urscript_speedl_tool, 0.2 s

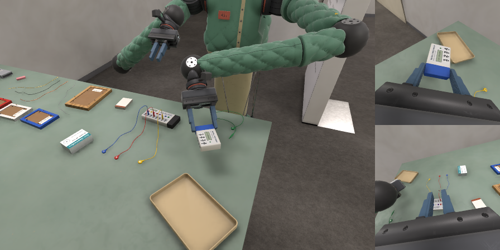R -132 321 817, -33 49 -81, -93 0 38, 20. L 37 444 546, 14 58 -80, -99 0 -17, 59. Camera 1352, -2 62 78, 100 3 0

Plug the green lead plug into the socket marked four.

speedl(in_tool([-0.065, -0.164, 0.064, -0.13, -0.04, 0.04]), a=5) # right
rq_move(209) # right
speedl(in_tool([0.042, -0.052, 0.031, -0.54, -0.01, 0.39]), a=5) # left
rq_move(151) # left
